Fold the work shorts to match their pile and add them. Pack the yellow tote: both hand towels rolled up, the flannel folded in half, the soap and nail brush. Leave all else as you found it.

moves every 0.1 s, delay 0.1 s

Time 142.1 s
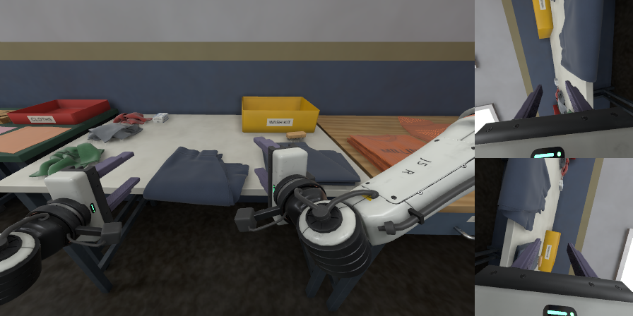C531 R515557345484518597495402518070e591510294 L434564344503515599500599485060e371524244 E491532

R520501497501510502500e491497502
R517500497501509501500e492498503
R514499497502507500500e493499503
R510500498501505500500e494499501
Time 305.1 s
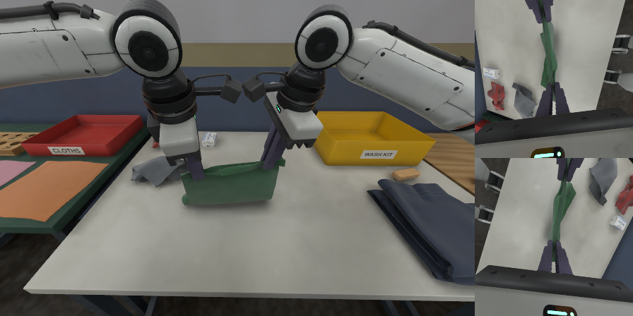C535 R518565334486595527480470593008e593529291 L479564326502595531521530407008e405510286 E500536

R504464480509505501500 L502464488510506502500
R504464480509506501500e507475489 L503464488510506501500
R505464480509506501500e506469486 L504464488509506501500
R504464480509506500500e504469486 L503464488509505502500
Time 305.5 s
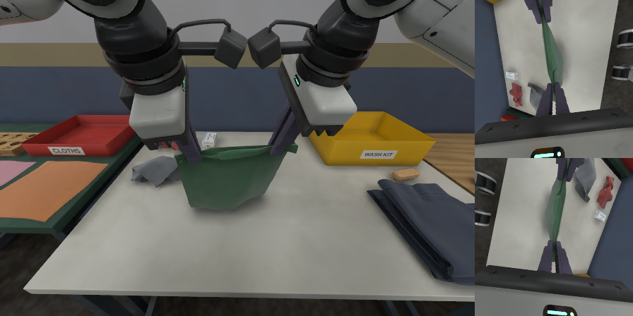C535 R520548326487590542489457589008e596520287 L480548321504590544512543411007e404502281 E500536

R504464480509506501500e504467482 L503464488509505502500
R504464480508506501500e504467480 L503464488509506501500
R504464479508505501500e503466477 L503464487509506501500
R504466481508505501500e501470478 L503466489508505501500
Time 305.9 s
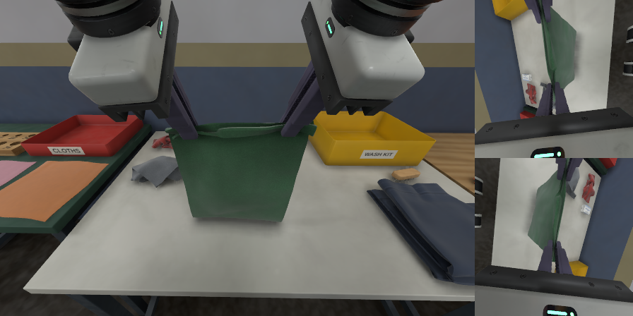C535 R522532317490583555497445583008e598505280 L481532316507583555504555417007e404495276 E500536

R503479488505503500500e500483487 L502479493505503501500
hold
R500500501
hold
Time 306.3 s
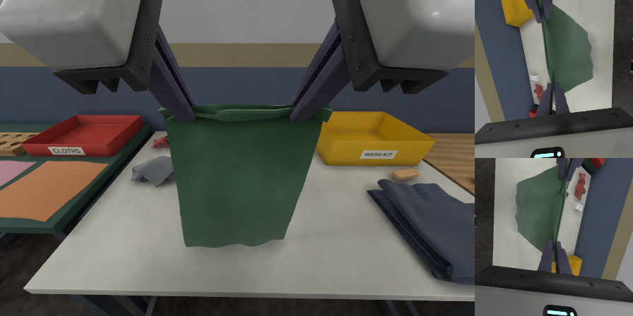C535 R522525313492580560500440580008e598497274 L482525313508580560500560420007e404491272 E500536

hold
hold
hold
R501500500 L500500500501501500500
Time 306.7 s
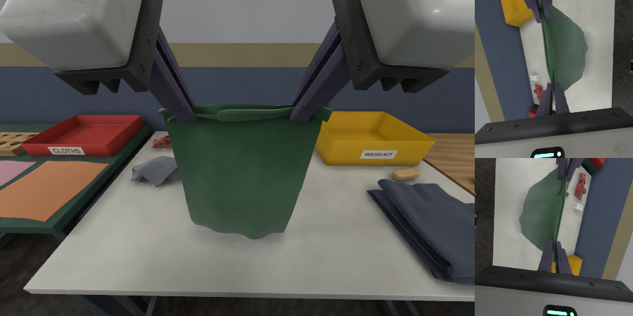C535 R522525313492580560500440580008e598497274 L482525313508580560500560420007e404491272 E500536

hold
hold
hold
hold
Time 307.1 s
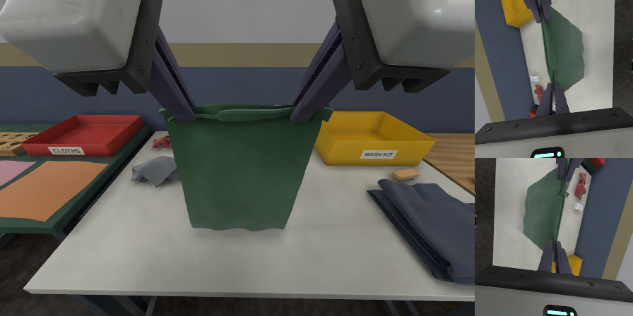C535 R523525313492580560500440580008e598497274 L482525313509579560500560420007e404492272 E500536

hold
hold
hold
hold
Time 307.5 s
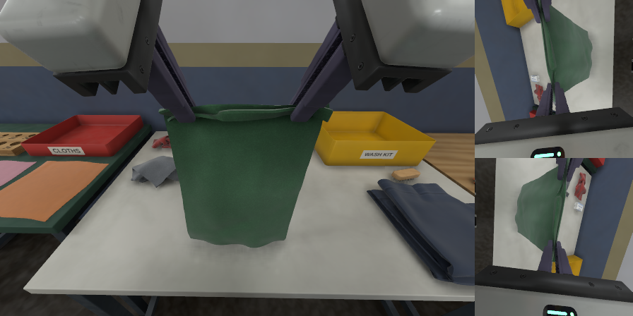C535 R523525313492580560500440580008e598497274 L482525313509579560500560420007e404492272 E500536

hold
hold
hold
hold
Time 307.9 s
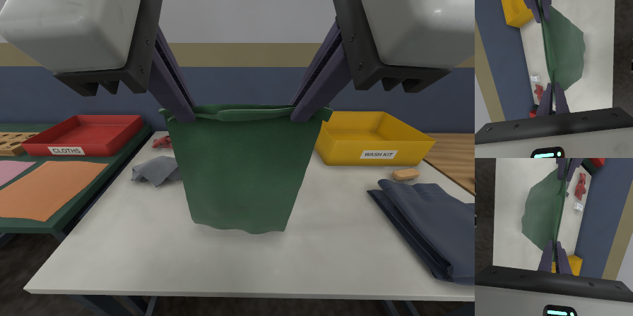C535 R523525313492580560500440580008e598497274 L482525313509579560500560420007e404492272 E500536

hold
hold
hold
hold
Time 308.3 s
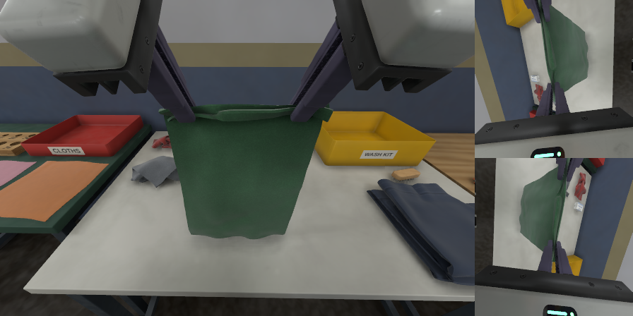C535 R523525313492580560500440580008e598497274 L482525313509579560500560420007e404492272 E500536

hold
hold
hold
hold
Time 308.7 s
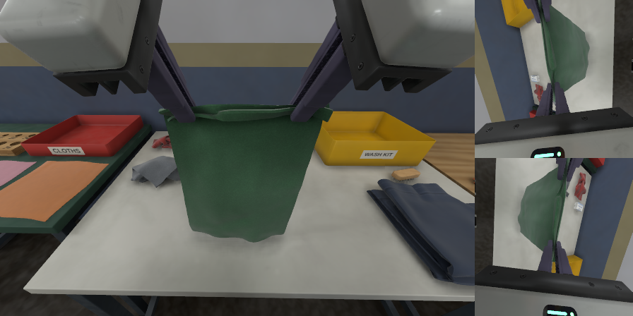C535 R523525313492580560500440580008e598497274 L482525313509579560500560420007e404492272 E500536

hold
hold
hold
hold
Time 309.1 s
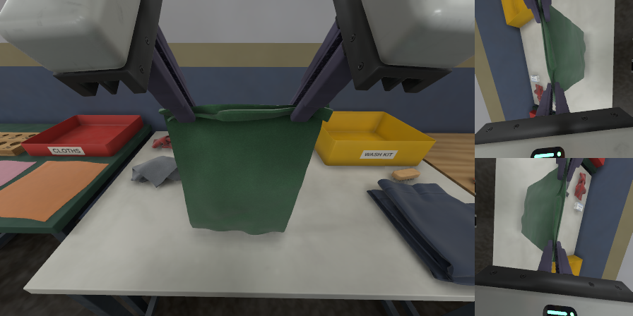C535 R523525313492580560500440580008e598497274 L482525313509579560500560420007e404492272 E500536

hold
hold
hold
hold
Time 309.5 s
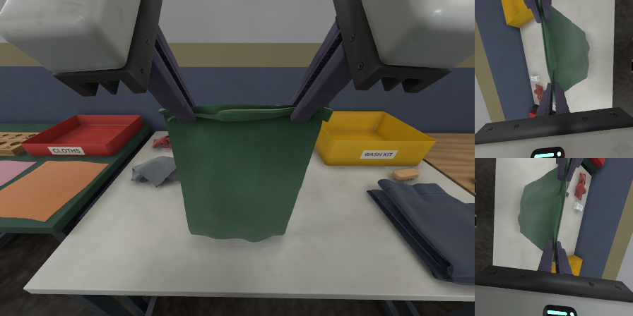C535 R523525313492580560500440580008e598497274 L482525313509579560500560420007e404492272 E500536

hold
hold
hold
hold
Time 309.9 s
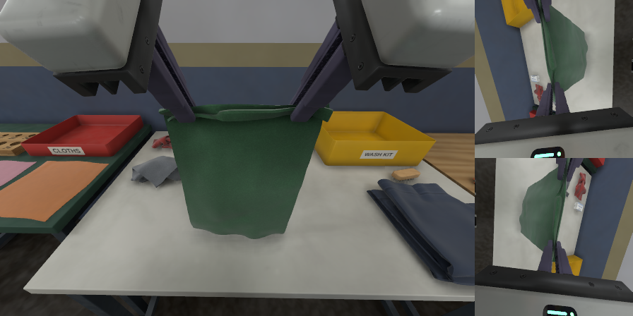C535 R523525313492580560500440580008e598497274 L482525313509579560500560420007e404492272 E500536

hold
hold
hold
hold
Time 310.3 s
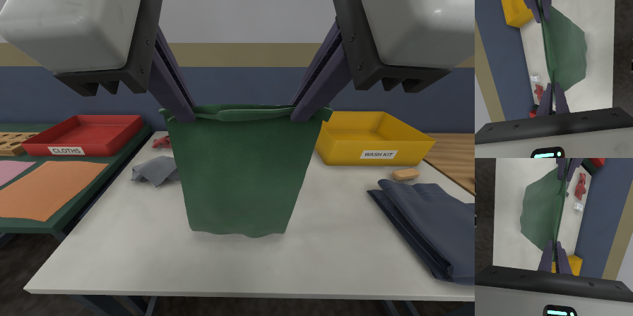C535 R523525313492580560500440580008e598497274 L482525313509579560500560420007e404492272 E500536

hold
hold
hold
hold
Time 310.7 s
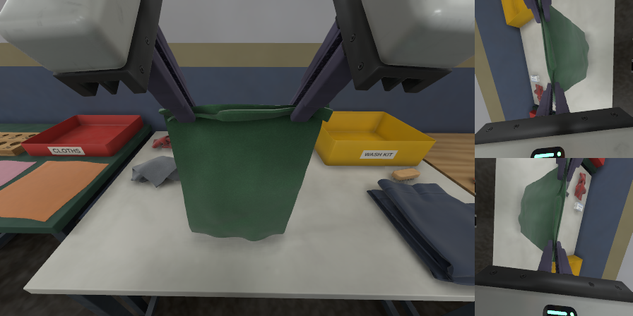C535 R523525313492580560500440580008e598497274 L482525313509579560500560420007e404492272 E500536

hold
hold
hold
hold
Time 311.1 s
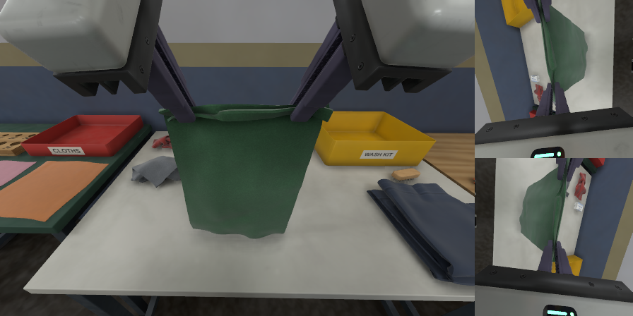C535 R523525313492580560500440580008e598497274 L482525313509579560500560420007e404492272 E500536

hold
hold
hold
hold
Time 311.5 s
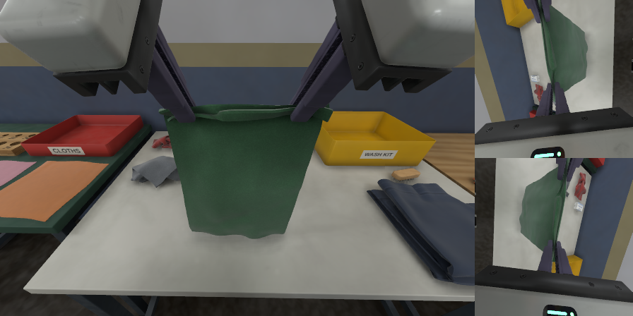C535 R523525313492580560500440580008e598497274 L482525313509579560500560420007e404492272 E500536

hold
hold
hold
B491500500
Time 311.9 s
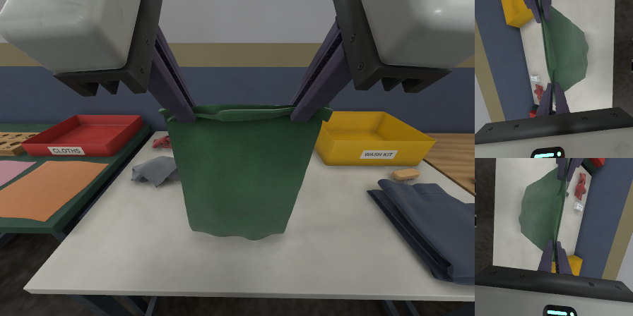C535 R523525313492580560500440580008e598497274 L482525313509579560500560420007e404492272 E500536

B475500500
B462500500
B458500500
B466500500
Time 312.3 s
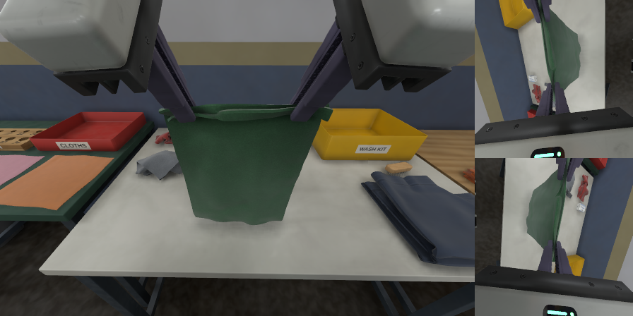C535 R523525313492580560500440580008e598498277 L482525313509579560500560420007e404492275 E500536

B482500500
hold
hold
hold
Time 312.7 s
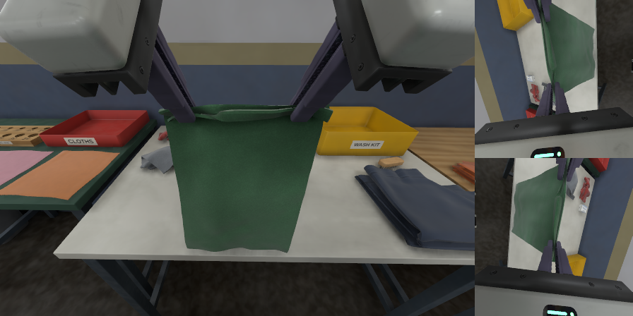C535 R523525313492580560500440580008e598497273 L482525313509579560500561420007e404492272 E500536

hold
hold
hold
L500500500500500500500
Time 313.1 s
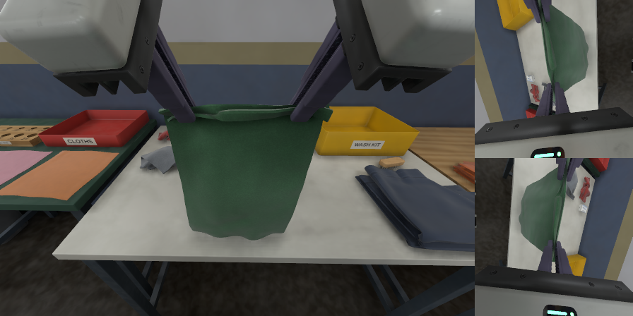C535 R523525313492580560500440580008e598497274 L482525313509579560500560420007e404492272 E500536

hold
hold
R500500500
hold
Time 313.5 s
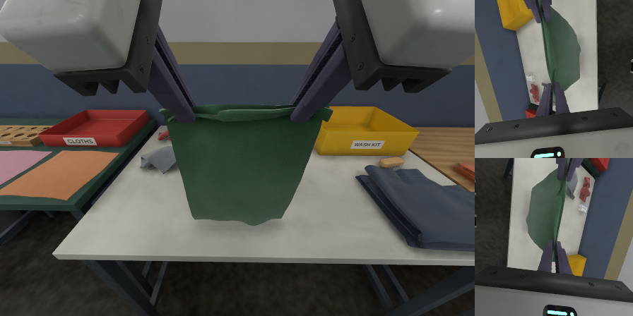C535 R523525313492580560500440580008e598497274 L482525313509580560500560420007e404492272 E500536

hold
hold
hold
hold
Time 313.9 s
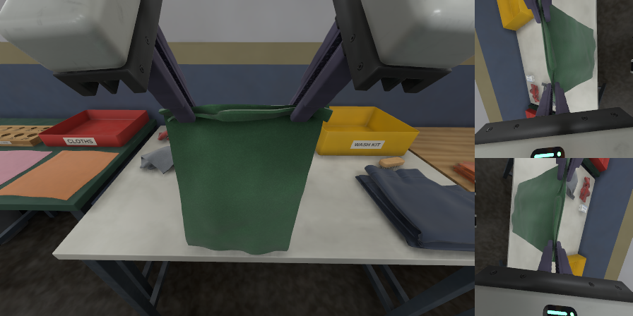C535 R523525313492580560500440580008e598497274 L482525313509580560500560420007e404492272 E500536

R500501501 L500501502
R500507508 L500507509
R501513516500501500500 L500513517
R501516520 L501516521500501501500
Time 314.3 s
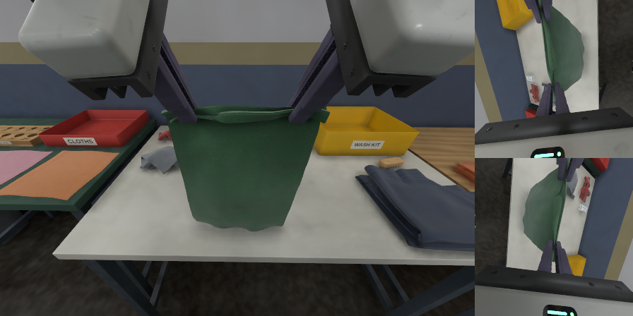C535 R523527315492580560500440580008e598498275 L482527316509579560500560420007e404493273 E500536

R500517521501501500500 L501516521
R500520523502501500500 L500519523502501500500
R500524525503500501500 L500523526503501500500
R501526527503500501500 L500526527503500500500
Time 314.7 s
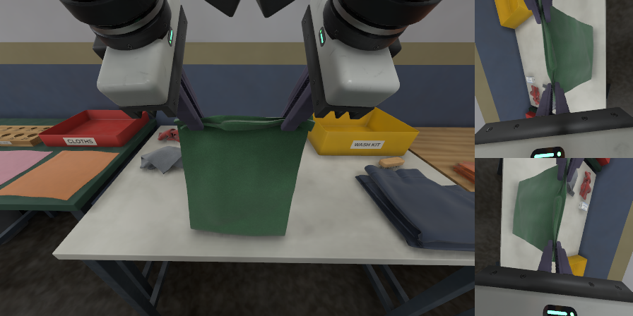C535 R523535325493579561501439579008e599503278 L482535326509579561499561421007e404497277 E500536

R501525528503500500500 L501526527504500500500e498512508
R500525527503500500500 L500525527504500500500
R500525527504500500500 L499525527503500500500
R501526527504500500500e501514505 L500526527503500500500
